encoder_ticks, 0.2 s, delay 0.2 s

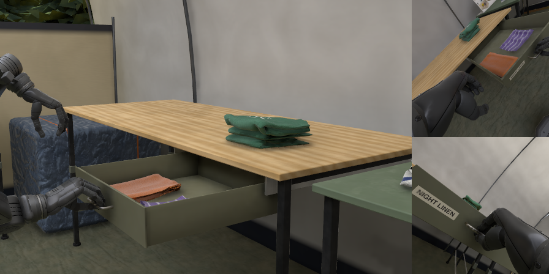R joints 5 47 -65 103 -88 -69 124, 389 -218 686, 84 -1 -54, 54 0 84, 0, tips 15 41 123, 21 47 124, 6 46 122, -12 48 119, -28 51 110. L joints 39 38 -54 140 25 -92 53, 360 83 830, 3 -7 -100, -94 33 -5, 31, tips 15 -24 124, 21 -70 125, 4 -70 125, -12 -70 122, -27 -72 109. Torso joints 232. Base. Camera -1 -1321 1062, 54 83 -18, 84 -55 0
2108,2583,1306,3217,1045,1266,3460,0,15,41,123,21,47,124,6,46,122,-12,48,119,-28,51,110,2497,2483,1438,3644,2331,1006,2652,31,15,-24,124,21,-70,125,4,-70,125,-12,-70,122,-27,-72,109,232,0,0,2048

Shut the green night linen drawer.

2166,2567,1311,3184,1079,1303,3474,0,21,79,99,18,27,113,5,40,119,-11,46,119,-27,48,108,2497,2483,1438,3645,2332,1005,2652,31,15,-23,124,21,-70,125,4,-69,125,-12,-70,122,-27,-72,109,231,0,0,2048
